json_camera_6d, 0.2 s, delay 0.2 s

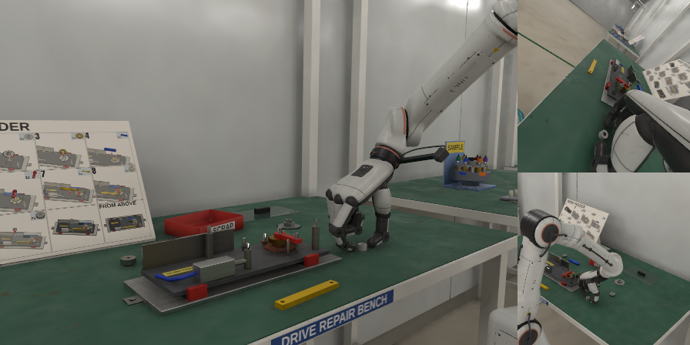R 211 163 867, -1 99 11, -88 5 -48, 19, tips 24 37 154, 24 94 156, 9 62 102, -14 58 90, -30 56 80. Camera 259, 0 -99 -12
{"arm": {"position": [0.211, 0.163, 0.867], "rotation": [0.480, 0.100, -0.872, -0.877, 0.047, -0.478], "gripper": 0.019, "thumb": [0.024, 0.037, 0.154], "index": [0.024, 0.094, 0.156], "middle": [0.009, 0.062, 0.102], "ring": [-0.014, 0.058, 0.090], "little": [-0.030, 0.056, 0.080]}}

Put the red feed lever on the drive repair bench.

{"arm": {"position": [0.212, 0.131, 0.863], "rotation": [0.480, 0.101, -0.872, -0.878, 0.049, -0.477], "gripper": 0.009, "thumb": [0.025, 0.047, 0.153], "index": [0.025, 0.090, 0.155], "middle": [0.009, 0.061, 0.100], "ring": [-0.014, 0.057, 0.089], "little": [-0.029, 0.056, 0.080]}}
